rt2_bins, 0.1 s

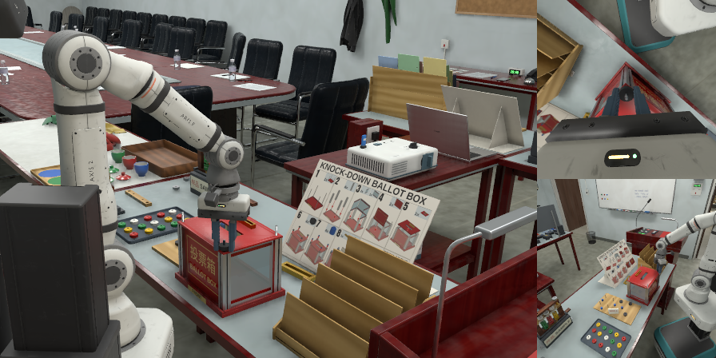R 239 -232 180, 0 0 -100, 12 99 0, 24. Base. Camera -964 -350 755, 95 1 -32, 2 -100 2

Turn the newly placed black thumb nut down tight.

0 128 128 128 128 128 128 157 128 128 128
